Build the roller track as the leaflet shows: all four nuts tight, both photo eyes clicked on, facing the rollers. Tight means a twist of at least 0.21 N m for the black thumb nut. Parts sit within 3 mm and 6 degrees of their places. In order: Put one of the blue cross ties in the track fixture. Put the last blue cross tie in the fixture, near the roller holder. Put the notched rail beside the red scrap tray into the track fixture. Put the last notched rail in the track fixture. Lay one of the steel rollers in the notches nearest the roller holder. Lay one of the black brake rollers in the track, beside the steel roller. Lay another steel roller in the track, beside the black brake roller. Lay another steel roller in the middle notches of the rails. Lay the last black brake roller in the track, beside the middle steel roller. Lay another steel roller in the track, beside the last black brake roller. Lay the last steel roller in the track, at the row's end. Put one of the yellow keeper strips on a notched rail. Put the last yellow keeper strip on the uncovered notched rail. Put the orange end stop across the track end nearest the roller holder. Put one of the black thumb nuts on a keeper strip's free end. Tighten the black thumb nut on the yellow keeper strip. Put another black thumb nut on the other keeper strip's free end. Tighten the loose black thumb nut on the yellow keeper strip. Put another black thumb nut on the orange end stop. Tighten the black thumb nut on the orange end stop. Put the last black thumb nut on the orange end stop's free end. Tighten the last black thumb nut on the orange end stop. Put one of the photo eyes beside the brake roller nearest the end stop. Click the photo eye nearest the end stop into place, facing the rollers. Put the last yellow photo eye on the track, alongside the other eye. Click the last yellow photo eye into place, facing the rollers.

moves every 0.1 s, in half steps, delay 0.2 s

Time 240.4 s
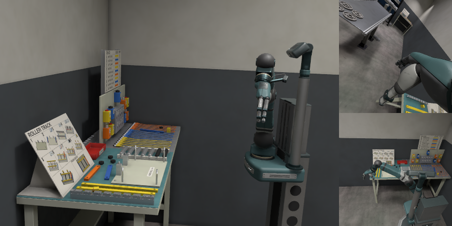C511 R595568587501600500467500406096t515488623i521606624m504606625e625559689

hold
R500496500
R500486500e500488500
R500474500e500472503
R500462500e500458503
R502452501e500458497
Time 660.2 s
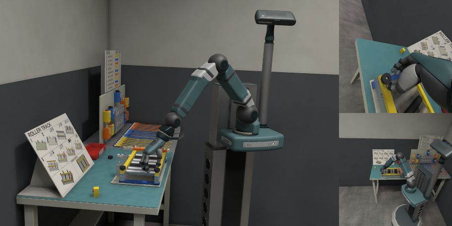C511 R487639623501600500416501445034t511521624i524570626m506570625e560523676

R556500491500494500500t508510499
R547500527500500500500t503505499
R508500550500508500500t499501500
R471500559500514500500t498499500
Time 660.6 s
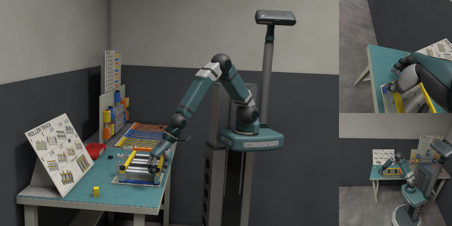C511 R496639617500600500421500439034t516522624i524571625m506571625e564521674

R455502566501516498500m499495499
R454502548501512498500m498491498
R449502503
R462502462500498500500i499495499m500499500
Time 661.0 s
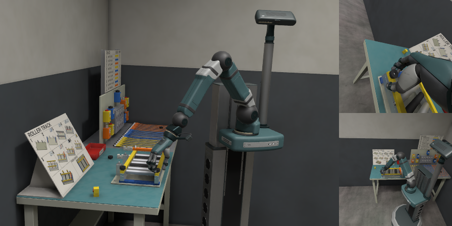C511 R493639627500600500417500445038t515523624i526578626m507574626e564519678

R493500448500492500500i500499500m501501501
R523498452500488500500
R534498451499488502500
R543500463499490502500t509506501
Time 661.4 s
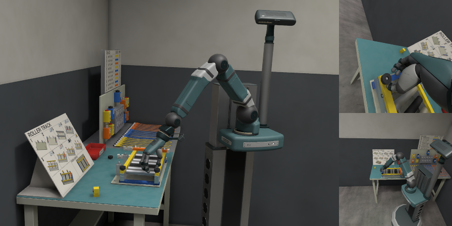C511 R487639623501600500416501445034t511521624i524570625m506570625e560523676

R556500491t510510500
R546500526t504505500
R508498550500508500500t500501500
R471500559501514498500t498499500
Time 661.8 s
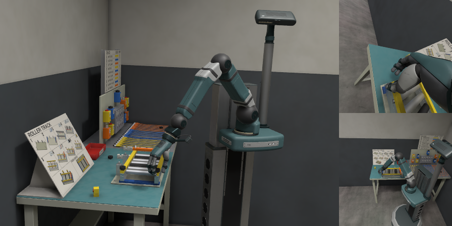C511 R496639617500600500421500439034t516522625i524571626m507571626e564521674

R456502565501516498500m498496499
R463502562501514498500m497490498
R477502545m499493498
R491502518500504500500i497492499m500499499
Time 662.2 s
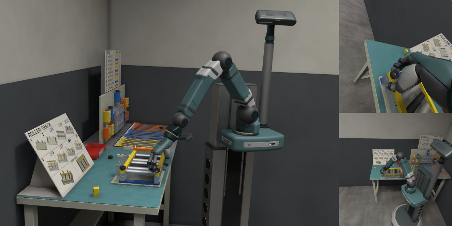C511 R494639626500600500417500444038t516523625i528576626m507575627e564520678

R498500503i499498500m500501500
hold
R488498490500498500500i500501500
R466500465
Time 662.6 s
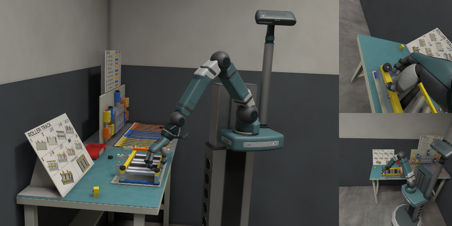C511 R491639631500600500415500448032t516523625i523570625m506570625e563520680

R470502448500494500500
R497500446500492500500
R524498450500490500500
R536500449500488500500
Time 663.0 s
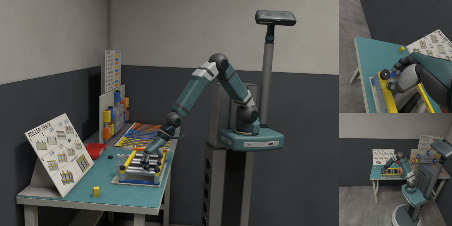C511 R487639626500600500416500446033t515523625i523571626m506570625e560523677

R546500462499490502500t511504500
R560500489499494502500t518509501
R546500526500500500500
R506500551500508500500t500502500
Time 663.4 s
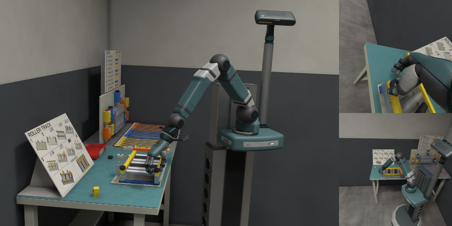C511 R493639617500600500420500440038t511518625i523571626m506570625e562523674

R471500559500514500500t498499500
R458502566501516498500t497499500
R450502552501514498500m498491498
R444502509i498493499m499494499
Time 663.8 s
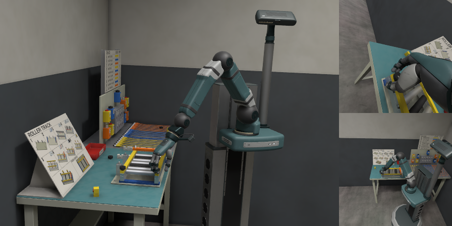C511 R496639623499600500418499442036t517524624i523571626m509579627e565520677

R461502466500498500500i499495499m500499500
R494500449500492500500i500499500
R524500450500490500500t501500500m500501500
R536500449499488502500
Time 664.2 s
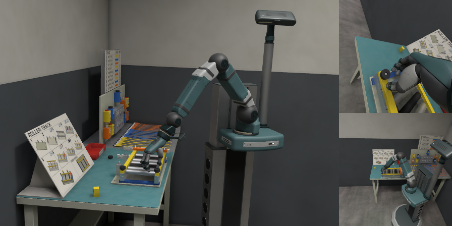C511 R487639626500600500416500446033t514523624i524571625m506570625e560523677

R528500471t510504500
R516498512500502500500t516509501
R504498539500504500500t507507500
R502498530502498504500t500502500
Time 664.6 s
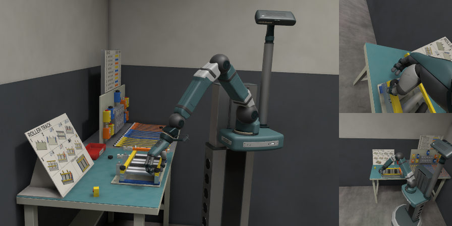C511 R492639618500600500420500440039t512518625i524571626m506571625e562523674

R502500507507488508500t497500500
R502500497512480510500t497499500
R502500497513474513500
R504500498514472514500
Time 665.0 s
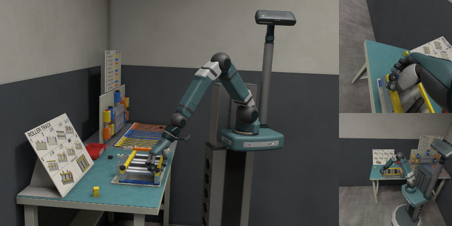C511 R493639623497600502421499439032t517524625i524571626m506571625e563521676

R505500497516470515500
R505500497516472515500
R502500497513476513500
R502500497510482510500
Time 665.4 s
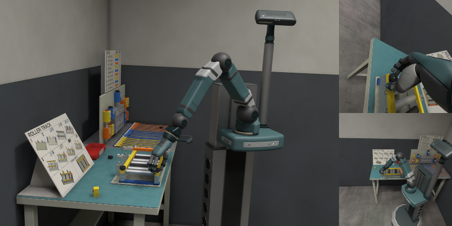C511 R493639622486598511434499425033t515523625i524571626m506571625e564521675

R501500498505490507500
hold
hold
hold
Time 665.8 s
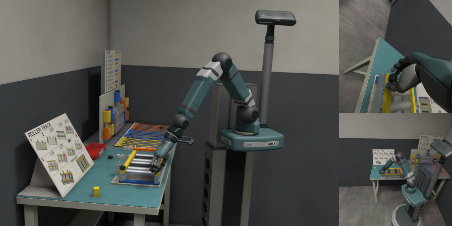C511 R493639622477596515445500417033t515523625i524571626m506571625e564521675

Rt500506500i500495500m500495500
hold
Ri500494500m500495500
R498500499t500500499i500494500m500495500
R498500499497504498500i500494500m500495500
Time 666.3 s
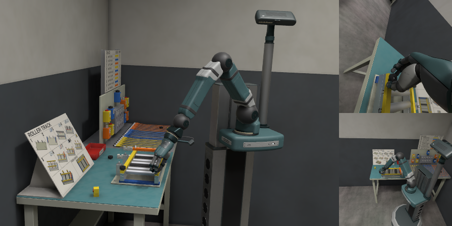C511 R493639622477596515445500417026t515527625i524567626m506567625e564521675

R497500500494510495500i500494500m500500499
R498498503489520491500t500509499i499496499m500497499
R498498503484526488500t502525493i498490496m499490496
R498498503480530487500t503531489i497486494m499485494
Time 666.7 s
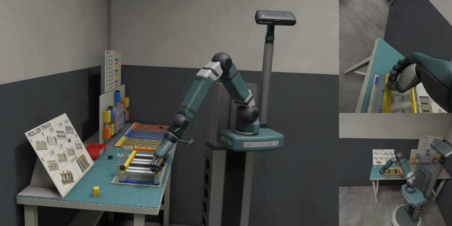C511 R493639622479597514442499418023t515525624i524562626m506564625e564521675

R495498503480532487500t504528489
R495498503480532487500t505531488i498485494m500483493
R493498505480532487500t506534485i497483493m499481491
R493498505480532487500t508538482i497482492m499479490
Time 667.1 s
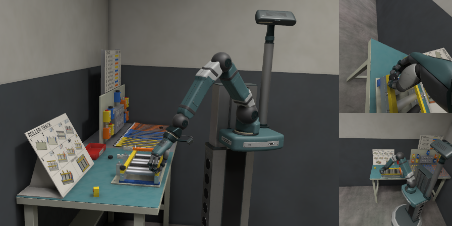C511 R493639622490599505427496432018t513529624i523560625m506564625e563521676

R495498506480532487500t510540481m498478490
R495498506480532487500m497478489
R495500506480532487500
R495500506479532488500
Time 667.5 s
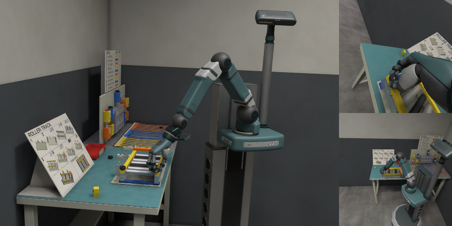C511 R493639622499600492413495450016t510530624i525558625m509564625e563521676

R495498506479530488500t513538481i495482492m506483492
R495498506485524490500
R493498505488518493500t515538481m505481490
R496498502i493481491m501479490
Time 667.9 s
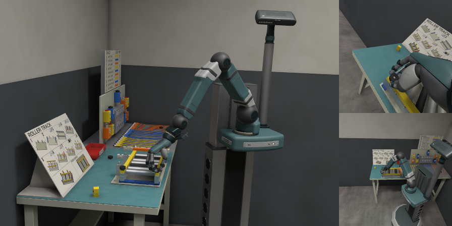C511 R493639622505597478405498470013t509532623i526558625m501562624e563521677

hold
Rt515538481i494479490
R496500505
Rt512530489i500484494m506486494
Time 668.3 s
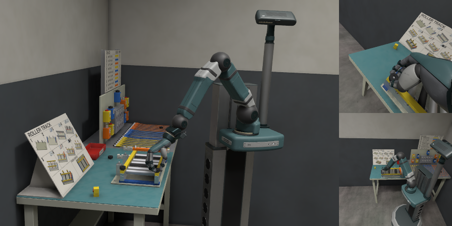C511 R493639622506596473403500477015t509531623i521561626m500561624e562521677

Rt504511497i499495498m502496498
Rt499499500i498502500m499501500
Rt498497499i497504500m497503500
Rt499496499i498505500m498505500
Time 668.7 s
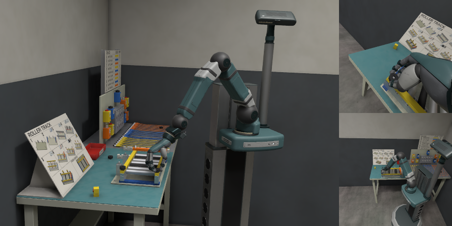C511 R492639623506596473403500477016t511530624i524560626m502561624e562521677

Rt503491500i499510499m501512501
Rt505492501i501510499m504508501
Rt505496501i502506500m506504501
Rt503501500i502501500
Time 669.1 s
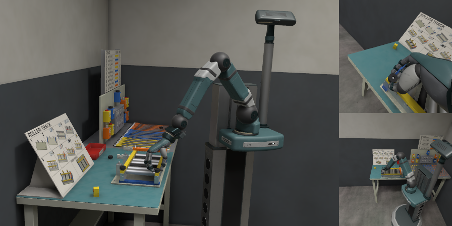C511 R492639623506596472402500478029t510524623i521567626m499568624e562521678

R500500500504496501500t501502500m503500500
R501500498507490503500
R501500496512480507500t501501500i500499500m501500500
R501498496517474511500
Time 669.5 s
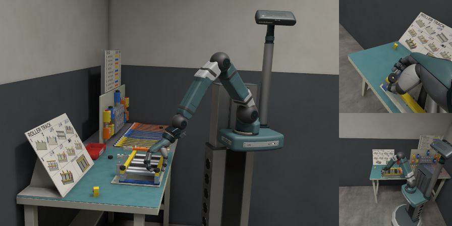C511 R492639623506596473403500477037t514521624i523573625m505572625e562521678

R501498496520470513500
R502498497520468513500
R504500495520468513500
R504500495520470513500
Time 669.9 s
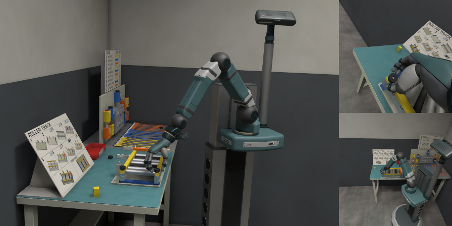C511 R492639623503599485408497461036t515522624i523572625m506572625e563521677

R504500495520470513500
R504500495520468513500
R504500495519468515500
R504500495519470515500
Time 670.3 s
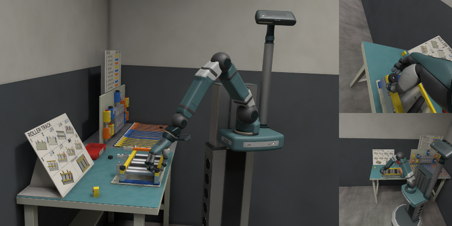C511 R492639623495600499419495441036t515522624i523572625m506572625e563521676

R504500498520470513500
R504502498518470512500
R504502498514476511500
R502500497509484507500
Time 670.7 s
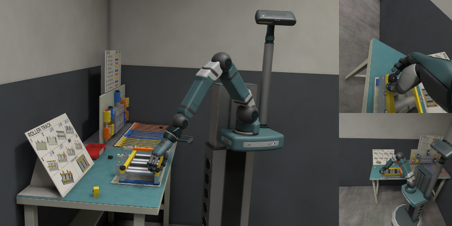C511 R493639622484598510435497424036t515522624i523572625m506572625e564521675

hold
hold
R500500500500500500500
hold
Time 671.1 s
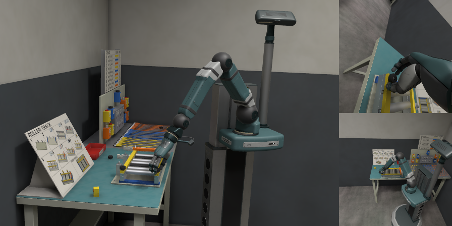C511 R493639622477596515445500416036t515522624i523572625m506572625e564521675

Rt500504500i500496500m500495500
hold
R502500501i500496500m500495500
Rt500503500i500496500m500495500
R500500500t500503500i500496500m500495500
R500500500497504498500i500496500m501500500
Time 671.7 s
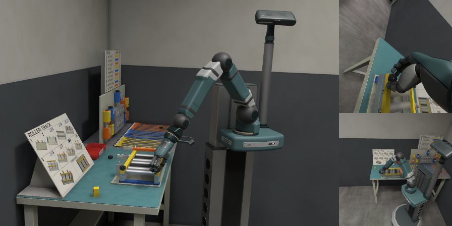C511 R493639622477596515445500416028t515525624i523568625m506567625e564521675

R499500502494512495500t500498500i500496500
R498500503488520490500i500496500
R496500502484526488500t501507498i500497499m499495498
R496500502482530488500t502523494i499491497m499488496
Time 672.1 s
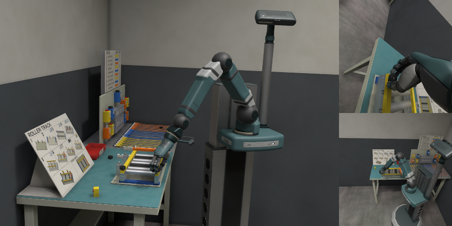C511 R493639622479597514442499418024t515526624i524564625m507566626e564521675

R496498505480532487500t503532488i498486494m499484493
R496498505480532487500t503528490i498488495m499487494
R495498503480532487500m499486494
R495498503480532487500t504530488i497487495m499484493
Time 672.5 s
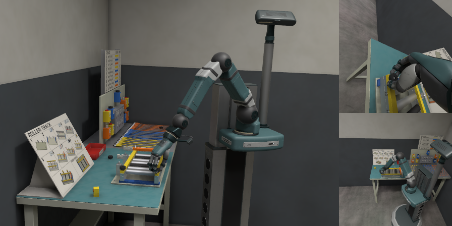C511 R493639622490599505427496432019t515529623i524561625m506564625e563521676

R495498506480532487500t506533485i497486494m499482492
R495498506480532487500t508537483i497485494m499481491
R494498508480532487500m499480491
R495500509480530487500t510536483
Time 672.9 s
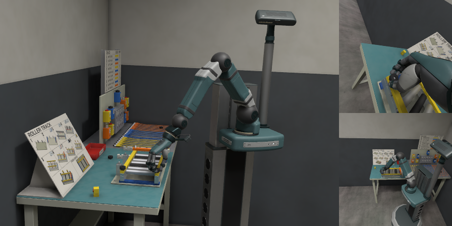C511 R493639622499600492413495450017t511530623i523560624m506564625e563521676

R495500509482530488500t512537482
R495500509485524490500
R495500509488518493500
Rt514536483m498478490
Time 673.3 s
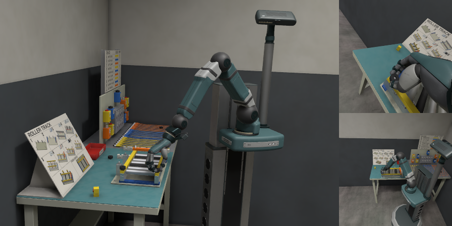C511 R493639622505597478405498470016t509531623i523558624m507565625e563521677

hold
hold
Rt508520493i499493497m502488495
Rt499500500i500499500m503500500
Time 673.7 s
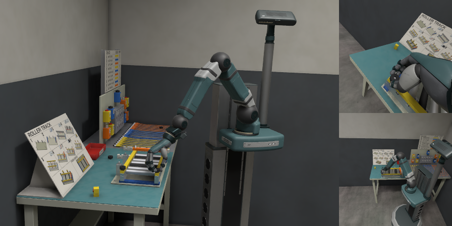C511 R493639622506596473403499477016t509531623i523558624m503565625e563521677

Rt499498500i499501500m502503501
Rt499496500i499503500m501505500
Rt501492500i500509500m501509500
Rt504492501i500511500m502507500
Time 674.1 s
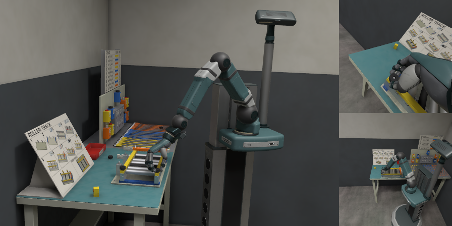C511 R492639622506596473403500478020t509528623i524560625m504566625e562521677

Rt505495501i500510500m502502500
R500500500500500500500t504499501i500504501
hold
Rt501501500
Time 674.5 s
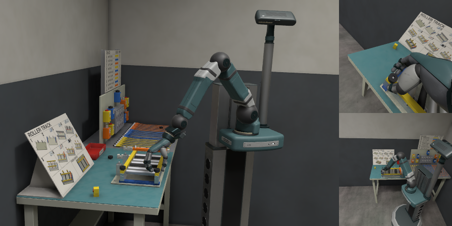C511 R492639623506596472402500478038t512520624i524572625m506573625e562521678

Rt501501500i500499500
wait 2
R502492501t500499500i500501500m500501500
R502484501
R500470500
R500458500
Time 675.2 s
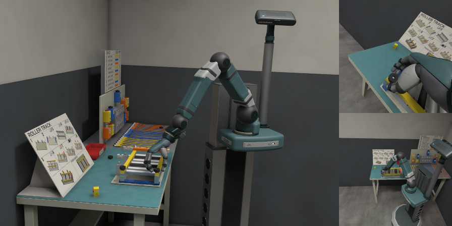C511 R492638623506596472402500478036t515521624i524572626m506572625e563521678

R500446500
R500442500
R500460500
hold
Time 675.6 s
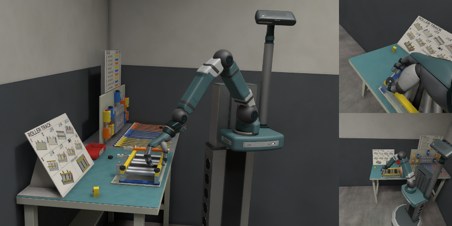C511 R492630623506596472402500478038t515520624i524573626m506573625e567517680

hold
hold
hold
B499500499
